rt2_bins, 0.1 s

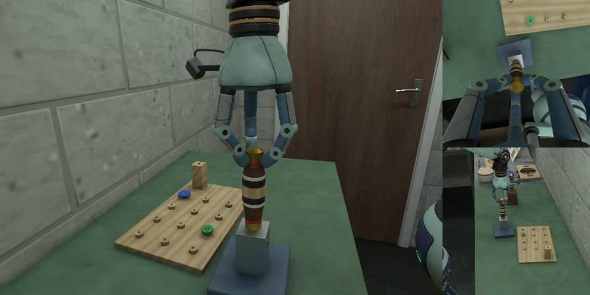R 299 329 1070, 0 -1 -100, -42 -91 1, 19, tips 0 -17 146, 15 9 146, -17 8 147. Base. Camera 133 633 1190, 56 -77 -30, -82 -58 -2

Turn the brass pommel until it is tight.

0 128 128 128 128 128 126 218 128 125 129 131 129 129 125 129 129 128 128 128
